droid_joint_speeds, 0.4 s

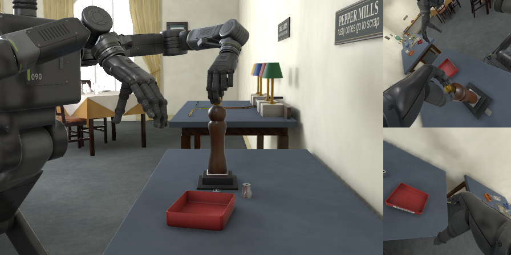R joints 76 39 -66 120 -131 97 -110, 464 -121 244, 0 0 -100, 100 0 0, 96, tips 15 -12 123, 21 106 124, 4 106 125, -13 107 122, -28 104 102. L joints 102 62 -97 87 128 -75 -66, 464 285 259, 0 0 -100, -4 100 0, 18, tips 16 -30 124, 24 -62 126, 6 -62 125, -10 -40 63, -21 -39 57. Torso joints 294. Base. Camera 975 -862 355, -46 88 -14, 89 46 -1

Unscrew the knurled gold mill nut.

[-0.01, 0.00, -0.01, 0.00, -0.01, -0.01, 0.00, 0.00, 0.000, 0.000, 0.000, 0.000, 0.000, 0.000, 0.000, 0.000, 0.000, 0.000, 0.000, 0.000, 0.000, 0.000, 0.000, 0.25, 0.38, -0.23, 0.71, -0.82, 0.82, 1.86, 0.98, 0.003, -0.007, -0.002, 0.000, 0.002, -0.001, 0.000, 0.005, -0.001, 0.001, 0.000, -0.011, -0.001, -0.002, -0.008, 0.005, 0.000, 0.000, 0.000]
